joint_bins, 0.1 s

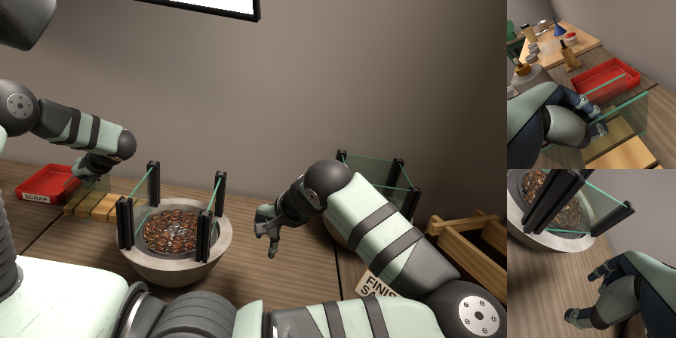R joints 160 80 50 132 70 -12 -63, 394 -282 1019, 1 -1 -100, 87 49 0, 30, tips 13 10 105, 12 69 105, 5 36 62, -8 34 55. L joints 124 -7 29 77 68 -12 81, 626 194 959, 51 0 -86, 0 -100 -1, 0, tips 13 -32 104, 19 -43 104, 6 -43 105, -9 -31 47. Torso joints 686. Base. Camera -181 -263 1490, 88 4 -47, 10 -99 11

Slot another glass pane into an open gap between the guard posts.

128 128 128 128 128 128 128 98 128 128 128 128 128 128 128 128 128 128 128 128 128 128 128 128 128 128 128 0 128 128 128 128 128 128 128 128 128 128 128 128 128 128 128 128
